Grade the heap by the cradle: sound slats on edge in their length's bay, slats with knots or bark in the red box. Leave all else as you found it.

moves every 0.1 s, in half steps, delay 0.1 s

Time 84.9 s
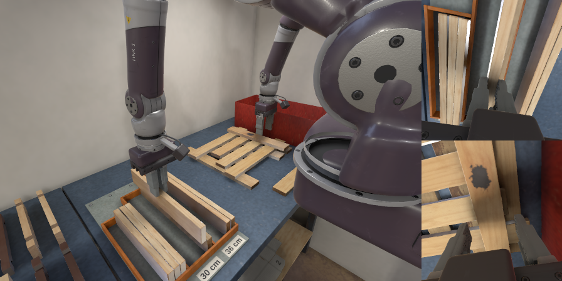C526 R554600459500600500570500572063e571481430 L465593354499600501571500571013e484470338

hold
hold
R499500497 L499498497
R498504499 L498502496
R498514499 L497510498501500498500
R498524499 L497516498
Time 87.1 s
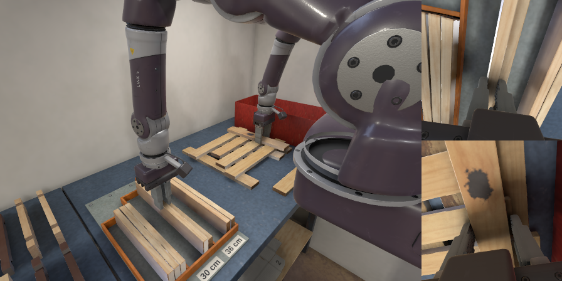C526 R554611460500600500570500572046e569491432 L466605355500600501570499571026e481480342

R501498498500500500490
R501494498500500500490 L501494498
R501482498500500500490 L501488498
R503462499 L501476498
R503438499 L501460498
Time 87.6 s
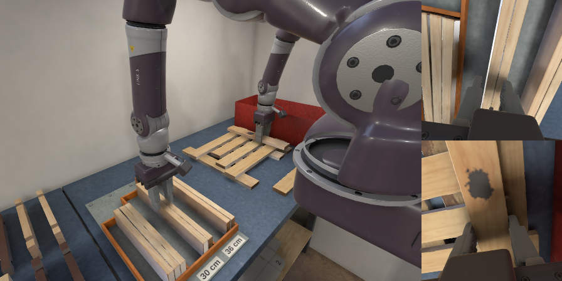C526 R554609460500600500570500572046e569490432 L466603355500600501570499571028e481479342

R511418502 L501454498
R521400509 L502462497
R534396517 L502476497
R547398526
R566414538
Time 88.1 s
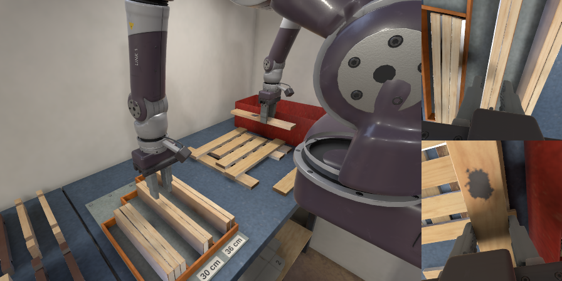C526 R559587462499600500570500572046e575473427 L466595355500600501570499571028e484471339

R584440550501502498500
R598468559
R608484566
R608498566500502500500
R598514559 L501498498
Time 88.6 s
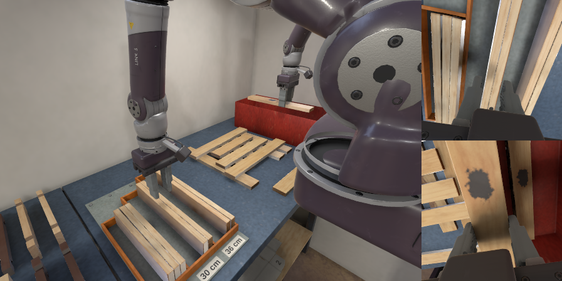C526 R581576477499600500570500571046e590467429 L466595355500600501570499571028e484471339

R576538545
R549572527
R526598512
R509610504
R503602499
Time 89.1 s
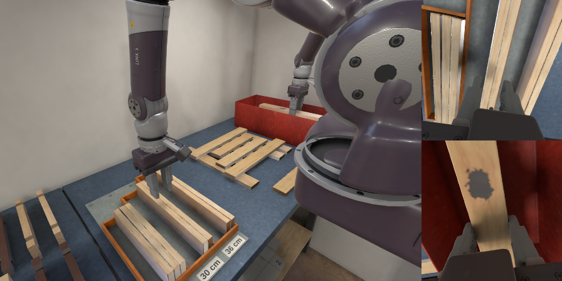C526 R595592485499600499571501571046e599481438 L466595355500600501570499571028e484471339

R501584498
R501558498503500499500
R501534496
R501516496
hold
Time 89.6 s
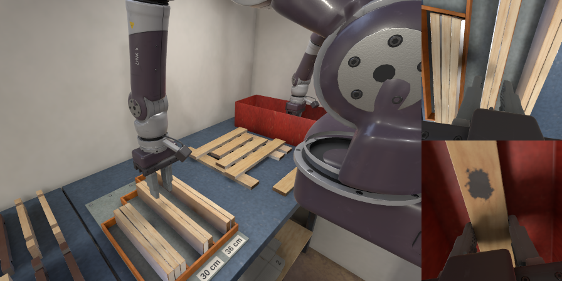C526 R596609485500600500571500571046e599496442 L466595355500600501570499571028e484471339

hold
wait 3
R498496496 L499498497
hold
R498496496
hold
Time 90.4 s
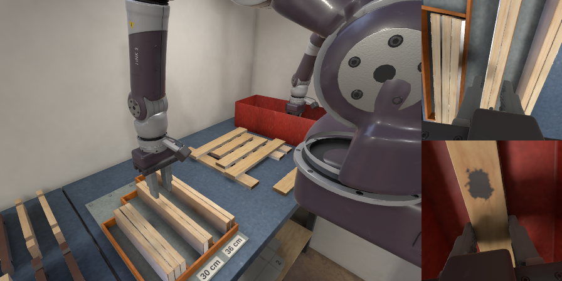C526 R595610485500600500571500571046e599496443 L466595355500600501570499571028e484471339

hold
R501498498500500500510
R501498498500500500508
hold
hold
R499496497
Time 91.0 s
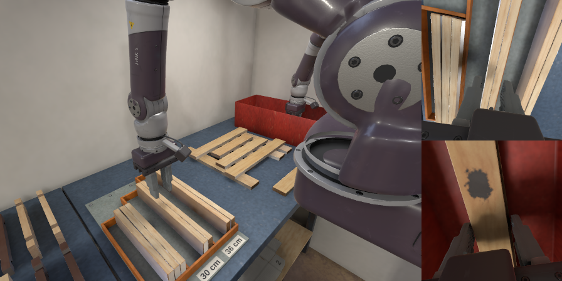C526 R595610485500600500571500571054e599497443 L466595355500600501570499571028e484471339

R499484497
R499466497
R499434497
R501404496
R497384493500498500500
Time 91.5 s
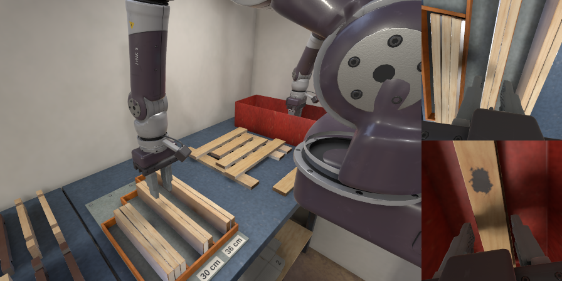C526 R595601485500600501571500571054e599491441 L466595355500600501570499571028e484471339

R493380488500494500500
R481406474498480499500
R465436458498464499500
R452468445498452499500
R445486438498446499500
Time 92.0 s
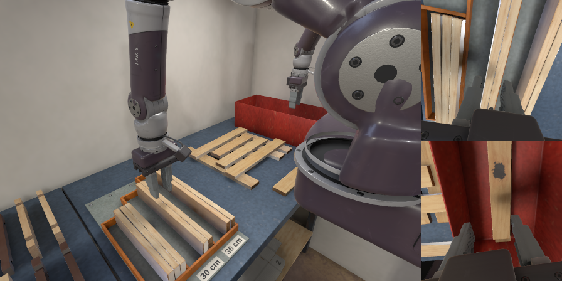C526 R590578480500600501557499582054e597470432 L466595355500600501570499571028e484471339

R441496433498442499500
R441498433499442502500
R442500431499442502500
R443500434500442500500
R443506434500442500500e457484481 Le501502498
